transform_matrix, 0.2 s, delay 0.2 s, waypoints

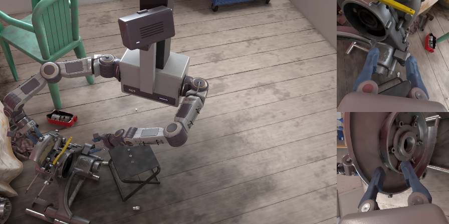R 405 -441 459, 29 74 -60, 30 -67 -68, 30. L 338 -190 436, 16 -79 -59, -98 -19 0, 49. Base. Camera 1021 312 1759, -60 -13 -79, -29 95 6
right matrix: 0.909 0.296 0.293 0.405 -0.023 -0.667 0.744 -0.441 0.416 -0.683 -0.600 0.459; gripper: 0.030
left matrix: 0.110 -0.981 0.158 0.338 -0.576 -0.192 -0.795 -0.190 0.810 -0.004 -0.586 0.436; gripper: 0.049
base: 0.000 0.000 0.000

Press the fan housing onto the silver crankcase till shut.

right matrix: 0.928 0.275 0.253 0.396 -0.019 -0.640 0.768 -0.422 0.373 -0.717 -0.588 0.505
left matrix: 0.105 -0.983 0.152 0.328 -0.576 -0.185 -0.796 -0.181 0.810 -0.004 -0.586 0.449; gripper: 0.072
